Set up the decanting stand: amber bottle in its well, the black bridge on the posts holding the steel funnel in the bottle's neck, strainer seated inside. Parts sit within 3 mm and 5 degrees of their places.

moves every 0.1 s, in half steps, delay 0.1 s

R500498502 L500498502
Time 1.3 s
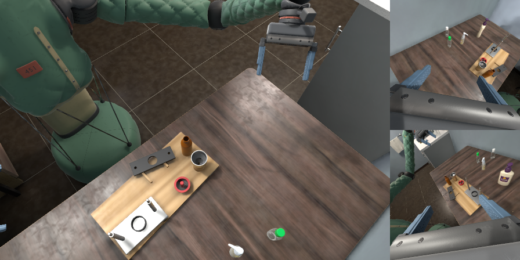C562 R404627280576557533529517406110e256662250 L559634359489568427402505519110e526682483

L500496502e502488507
Le503468528
Le502454540
Le502448542
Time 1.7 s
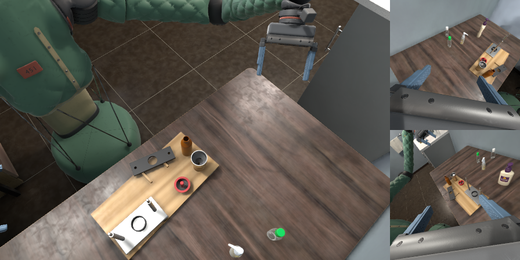C562 R405628280575557533529517406110e257662249 L559634359490568427402505519110e526679486

Le501450535
R498498501 Le500454531
Le499456529
Le500452525
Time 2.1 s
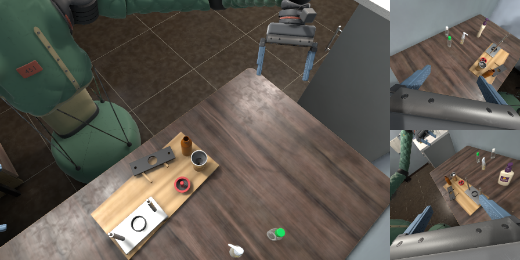C562 R404627280576557533529517406110e256662249 L559634359490568427402505519110e526668496

Le498454524
Le497460520
Le500470508
hold
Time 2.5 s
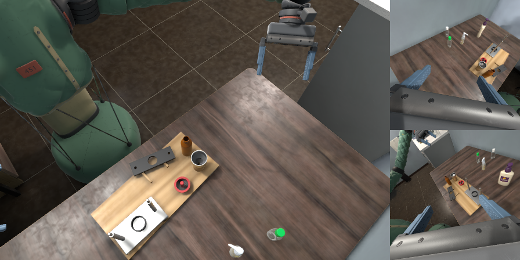C562 R404627280576557533529517406110e256662250 L559634359489568427402505519110e526658502

hold
hold
hold
hold
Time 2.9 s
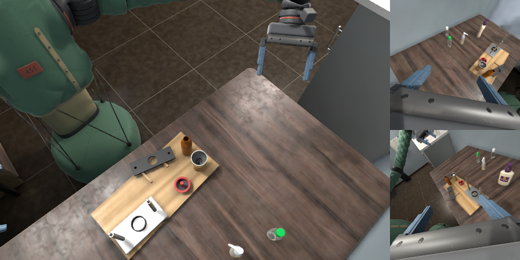C562 R404627280575557533529517406110e257663249 L559634359489568427402505519110e525656503

L487502501500500500460
L471510499500498500460
L450518495502492500460
L430526492504486501471
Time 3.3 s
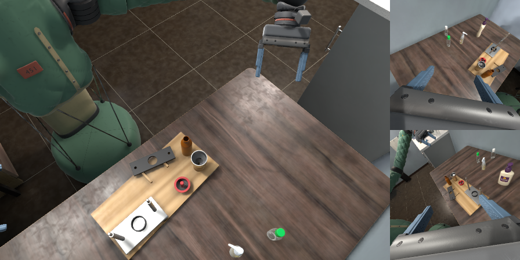C562 R404627280575557533529517406110e257663249 L556636359490568427402505518085e525657505

L412534488506480501500
L404540488507476504500
L402540489509474504500
L404542490509472504500
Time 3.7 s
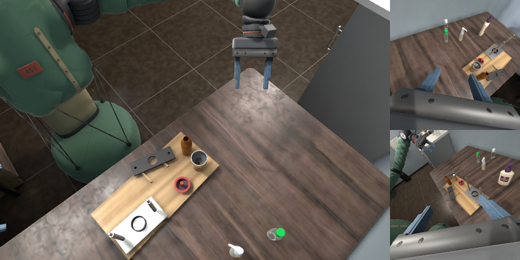C562 R404627280576557533529517406110e257663249 L538644357500571430400503503067e523657509

L404542488507472504500
L402542487507474504500
L405542490509474504500
L405544490509474504500e516506455
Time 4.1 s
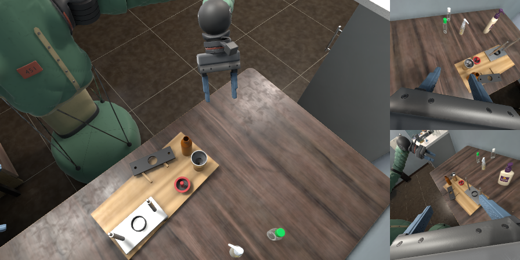C562 R404627280576557533529517406110e257663249 L517653354512575435401501483067e524657507

L408548489509474504500e517506440
L408552487509472504500e520514429
L415558486507474504500e518522422
L425560485508476502500e517522424
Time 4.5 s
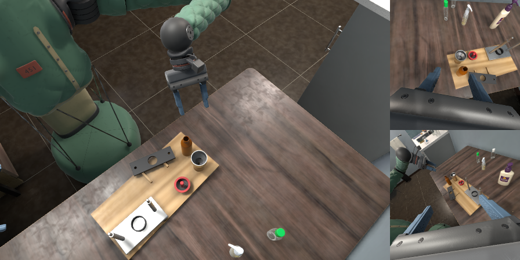C562 R404627280576557533529517406110e257662249 L498664351522580444407500464067e527658496

L448558487506482501500
L468554488503490503500
L487542493501496502500
L497524497
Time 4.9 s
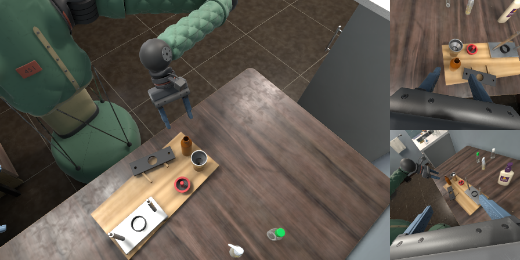C562 R404628280576557533529517406110e257662249 L489676348527582449411500454067e530663484

L500510500
hold
hold
hold
L501498502
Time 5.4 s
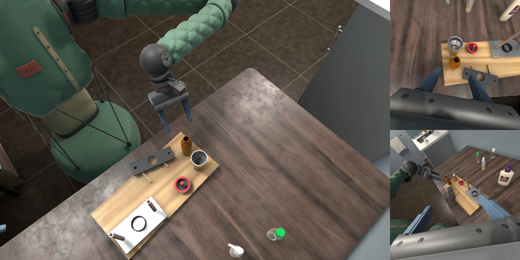C562 R404627280576557533529517406110e256662250 L489679347527582449411500454067e530665483

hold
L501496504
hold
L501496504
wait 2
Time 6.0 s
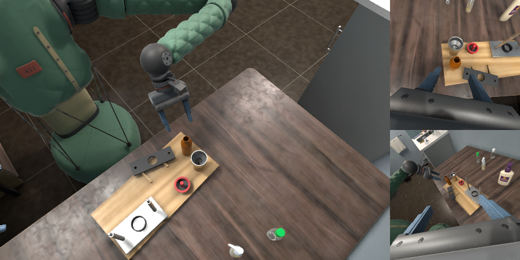C562 R404627280576557533529517406110e256662249 L489679348527582449411500454067e529665484

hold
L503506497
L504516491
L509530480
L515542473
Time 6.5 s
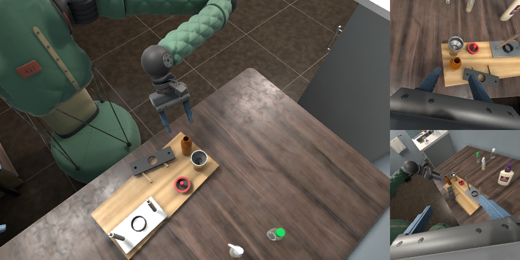C562 R404627280576557533529517406110e256662249 L490680346526582449411500454067e529666483

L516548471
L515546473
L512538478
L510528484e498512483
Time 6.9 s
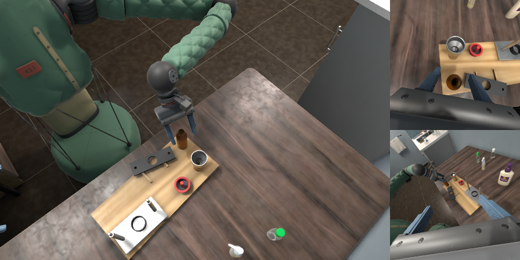C562 R404628280576557533529517406110e257662249 L493690340526582449411500454067e529672480

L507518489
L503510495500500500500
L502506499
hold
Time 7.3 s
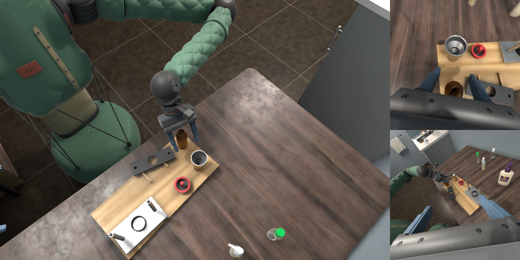C562 R404628280576557533529517406110e257662249 L494695337527582449411500454067e529673478

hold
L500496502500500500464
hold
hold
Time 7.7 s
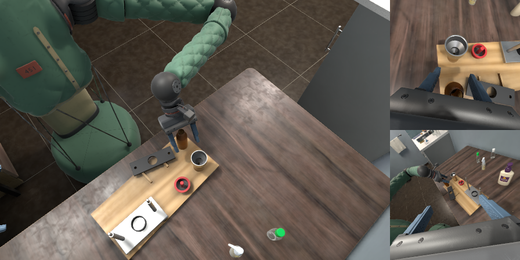C562 R404627280576557533529517406110e257662249 L495696337527582450411500454063e529674478

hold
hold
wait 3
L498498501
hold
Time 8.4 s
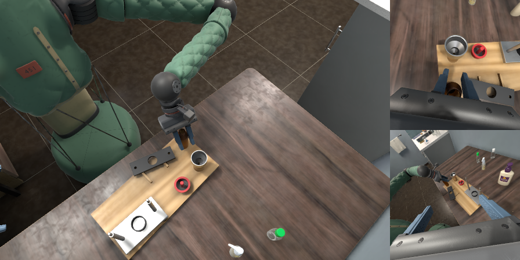C562 R404627280576557533529517406110e257662249 L495696337527582450411500454031e529674478

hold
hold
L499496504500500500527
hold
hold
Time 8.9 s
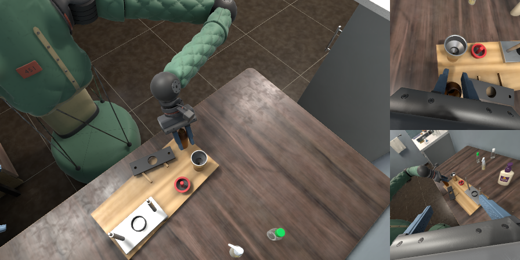C562 R404628280576557533529517406110e257662249 L494696337527582450411500454031e529674478

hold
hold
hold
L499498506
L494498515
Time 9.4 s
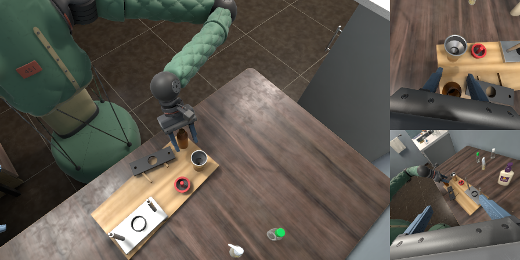C562 R404627280576557533529517406110e257662249 L494695337527582450411500454058e529673478

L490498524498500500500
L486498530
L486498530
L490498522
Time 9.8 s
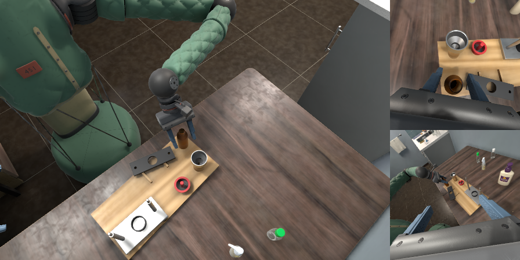C562 R404627280576557533529517406110e257662249 L492696341527582449411500454058e528673482

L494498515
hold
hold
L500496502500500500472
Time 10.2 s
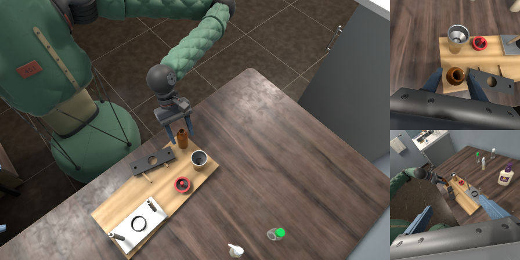C562 R404627280576557533529517406110e257662249 L491696344527582449411500454058e528673484

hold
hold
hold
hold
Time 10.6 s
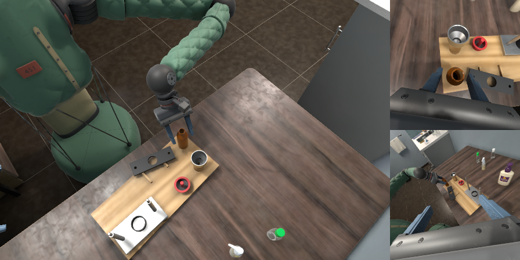C562 R404628280576557533529517406110e257662249 L491695344527582449411500454058e528673484

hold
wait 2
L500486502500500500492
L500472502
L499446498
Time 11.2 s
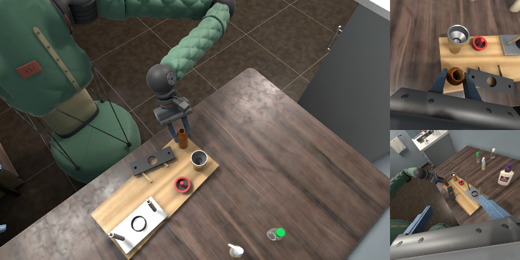C562 R404628280576557533529517406110e257662249 L491695344527582449411500454037e528673484

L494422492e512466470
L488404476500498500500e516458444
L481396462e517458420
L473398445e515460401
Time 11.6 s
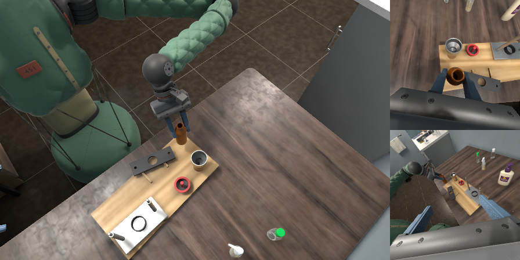C562 R404627280576557533529517406110e256662249 L490681341527582449412500453037e530666478

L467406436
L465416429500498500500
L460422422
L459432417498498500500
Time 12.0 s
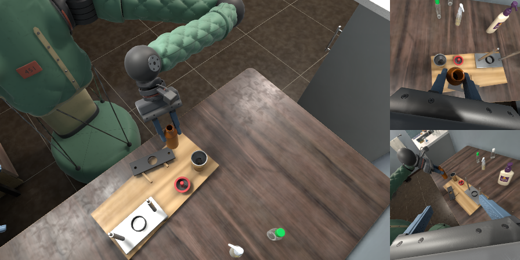C562 R404628280576557533529517406110e257662249 L483661328527582450412500452037e532657455

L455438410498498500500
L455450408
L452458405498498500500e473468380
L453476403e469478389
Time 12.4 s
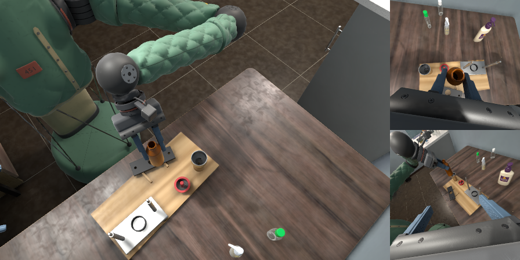C562 R404628280576557533529517406110e257662249 L474649309528582451413500451037e529649429

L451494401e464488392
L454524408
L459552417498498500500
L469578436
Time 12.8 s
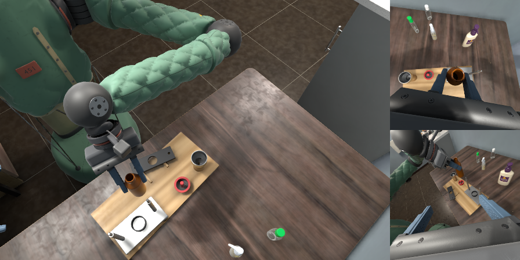C562 R404628280576557533529517406110e257662249 L464648288528582451413500450037e522646408

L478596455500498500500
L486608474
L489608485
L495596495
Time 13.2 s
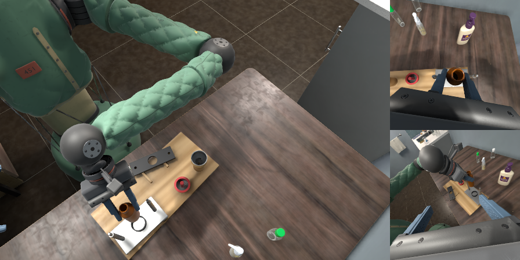C562 R404628280576557533529517406110e257662249 L459667277529582451414501449037e518655399

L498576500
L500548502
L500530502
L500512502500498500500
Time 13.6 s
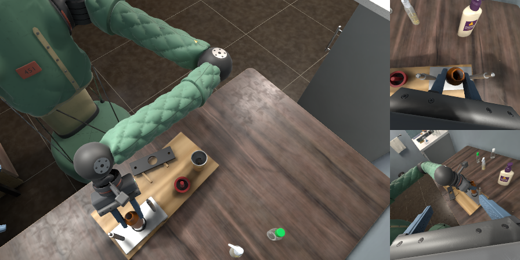C562 R404628280576557533529517406110e257662249 L458684276529582451414500449037e517665400

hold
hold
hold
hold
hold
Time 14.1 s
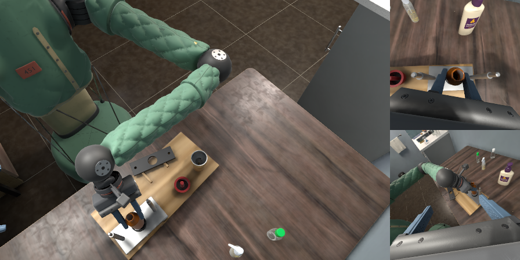C562 R404628280576557533529517406110e257662249 L458686276530582451414500448037e517666400

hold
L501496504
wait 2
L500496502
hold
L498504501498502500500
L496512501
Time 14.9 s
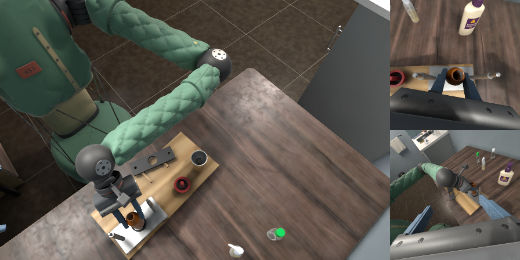C562 R404628280576557533529517406110e257662249 L458686276530582451414500448037e517666400

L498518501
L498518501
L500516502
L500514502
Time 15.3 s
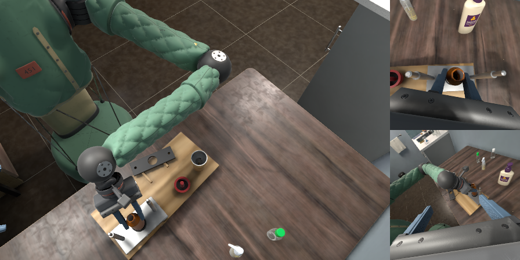C562 R404628280576557533529517406110e257662249 L458690275529582450414500449037e517668401

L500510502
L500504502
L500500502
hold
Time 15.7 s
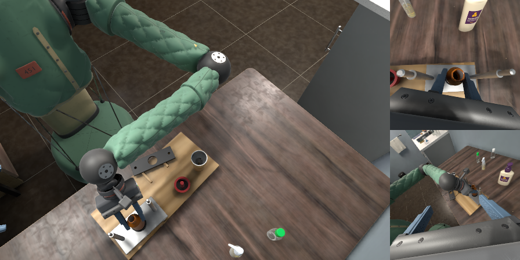C562 R404627280576557533529517406110e257662249 L458693275529582451414500449037e517670401

hold
L501498502500500502515
hold
L500498502500500500500
hold
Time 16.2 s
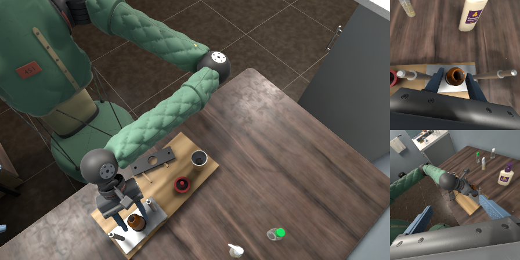C562 R404628280576557533529517406110e257662249 L458693275529582451414500449052e517670401

L496490507
L495480513e500492498
L488462524e502482499
L480442536e506472501
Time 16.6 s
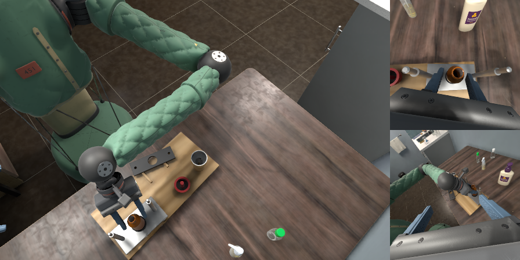C562 R404628280576557533529517406110e257662249 L457690277529582451414500449052e517669401

L476432544500506500500
L477428548500518500500
L483438549500530500500
L492450547500536500500
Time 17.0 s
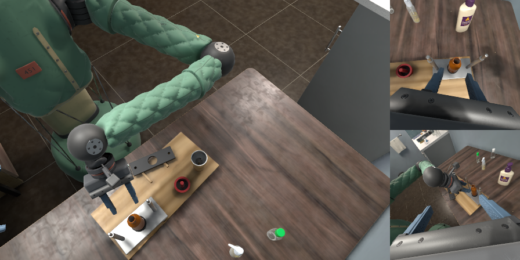C562 R404628280576557533529517406110e257662249 L453677286525582448410500457052e520662404

L501464546500538500519
L506472549500540500500
L512482551500540500500
L518488552500542500500
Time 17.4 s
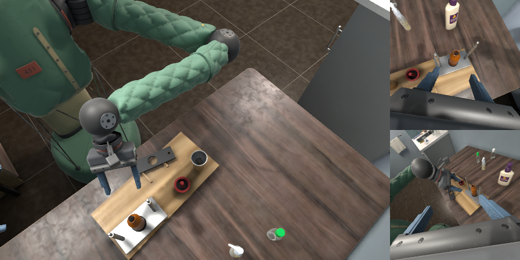C562 R404628280576557533529517406110e257662249 L453670295510582443401501483071e525660416

L522494551500540500500
L524498550502540500500
L526502550502540500500
L527506548500540500500
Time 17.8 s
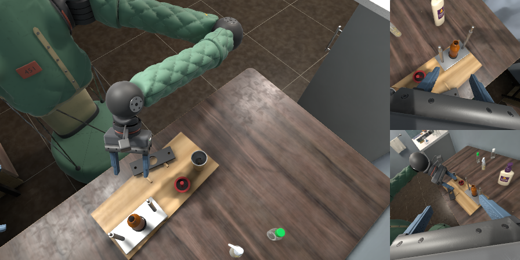C562 R404627280576557533529517406110e257662249 L458670306493582443401501513071e529662433

L529508549500540500500
L529512549500540500500
L527512546500540500500
L527516546500540500500
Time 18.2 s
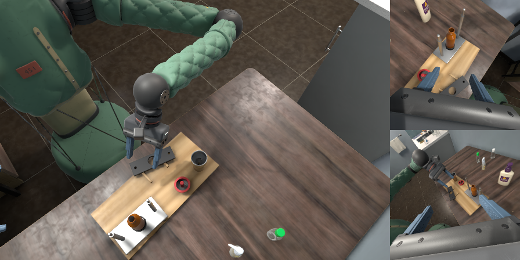C562 R404627280576557533529517406110e257662249 L464672315477582447409501541071e531666448

L527522546500540500500
L527526546500540500500e498518547
L522530543500540500500
L519534540500540500500
